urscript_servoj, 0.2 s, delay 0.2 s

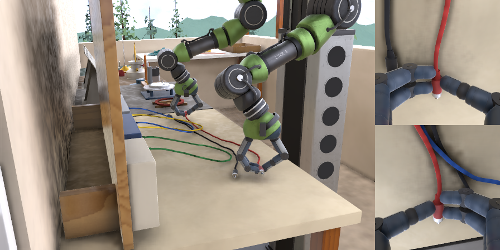R joints 9 -17 88 -4 -110 2, 245 -267 19, 1 -9 -100, 99 -16 2, 5, tips 0 -11 126, 12 11 129, -12 12 130. L joints 9 -24 92 -24 -101 -28, 207 297 17, 3 8 -100, -92 40 0, 5, tips 0 11 127, 12 -10 130, -12 -12 131. Torso joints 837. Base. Camera 590 1027 395, -25 -92 -30, -96 27 -3
servoj([0.1595, -0.3010, 1.5409, -0.0702, -1.9174, 0.0367]) # right
rq_move(244) # right
set_thumb([0.000, -0.011, 0.126]) # right
set_index([0.012, 0.011, 0.129]) # right
set_middle([-0.012, 0.012, 0.130]) # right
servoj([0.1610, -0.4157, 1.6092, -0.4243, -1.7643, -0.4944]) # left
rq_move(245) # left
set_thumb([0.000, 0.011, 0.127]) # left
set_index([0.012, -0.010, 0.130]) # left
set_middle([-0.012, -0.012, 0.131]) # left
set_torso([0.837])
set_base([0.000, 0.000, 0.0000])

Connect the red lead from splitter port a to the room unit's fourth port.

servoj([0.0936, -0.2273, 1.6140, -0.1984, -1.9275, -0.1975]) # right
rq_move(255) # right
set_thumb([0.000, 0.002, 0.118]) # right
set_index([0.012, 0.000, 0.123]) # right
set_middle([-0.012, 0.000, 0.122]) # right
servoj([-0.0206, -0.2444, 1.5934, -0.4297, -1.9061, -0.5632]) # left
rq_move(255) # left
set_thumb([0.000, -0.003, 0.118]) # left
set_index([0.012, 0.002, 0.123]) # left
set_middle([-0.012, 0.002, 0.123]) # left
